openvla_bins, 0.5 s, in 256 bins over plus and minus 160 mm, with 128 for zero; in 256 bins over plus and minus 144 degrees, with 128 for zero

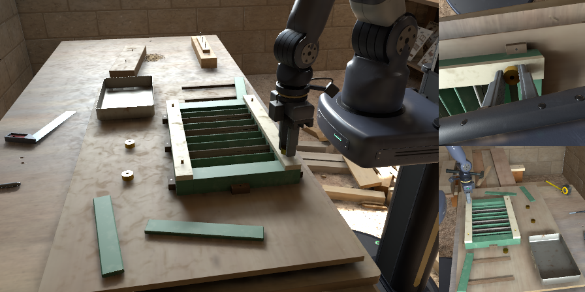R 153 4 871, 1 88 48, 34 45 -82, 23. Base. Camera 520, 0 -88 -48

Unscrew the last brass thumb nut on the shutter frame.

129 128 128 128 128 128 89 128 128 128
